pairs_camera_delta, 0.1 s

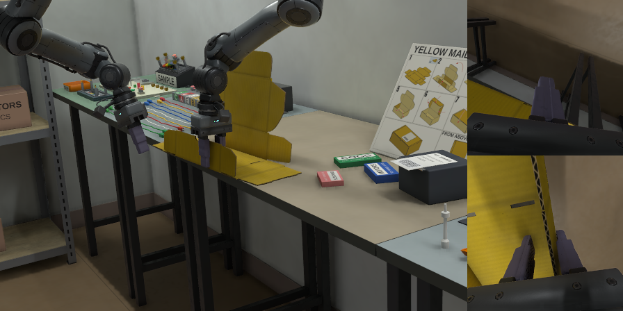R -53 13 1785, 2 97 24, -83 16 -53, 34. L -247 -20 1903, 35 93 8, -50 11 86, 0. Base. Camera 1327, -7 -96 -27

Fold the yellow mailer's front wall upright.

R: position x=+4 y=+2 z=+2 rotation rx=-0.3 ry=+0.0 rz=+0.2 grip=-1 | L: position x=+0 y=+0 z=+0 grip=+1
